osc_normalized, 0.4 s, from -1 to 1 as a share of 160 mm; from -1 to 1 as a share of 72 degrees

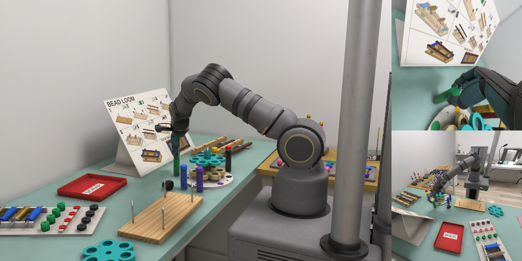R 565 -293 85, 0 0 -100, 53 -85 0, 17, tips 12 25 104, 17 54 105, 3 55 105. Base. Camera -102 894 501, 43 -87 -23, -90 -44 -1

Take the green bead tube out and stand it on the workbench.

[0.002, -0.007, 0.052, 0.000, 0.000, 0.000, 0.49, -0.008, -0.074, 0.019, 0.004, 0.061, 0.017, -0.003, 0.026, 0.005, 0.000, 0.000, 0.000]
